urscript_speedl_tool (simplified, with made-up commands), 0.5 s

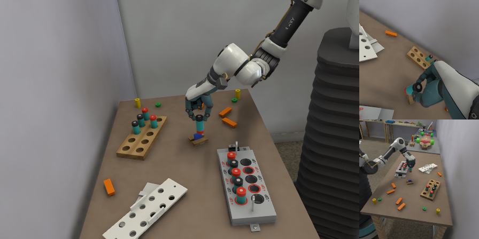R 11 519 793, 0 100 1, -97 -1 22, 11, tips 15 28 124, 15 63 125, 7 45 63, -10 43 56, -22 41 51. Base. Camera 667, -6 55 83, 99 10 0

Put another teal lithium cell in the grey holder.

speedl(in_tool([0.065, -0.111, -0.015, 0.00, 0.01, -0.69]), a=5)
rq_move(255)
set_thumb([0.000, 0.000, 0.000])
set_index([0.000, 0.000, 0.000])
set_middle([0.000, 0.000, 0.000])
set_ring([0.000, 0.000, 0.000])
set_little([0.000, 0.000, 0.000])
set_base([0.000, 0.000, 0.000])
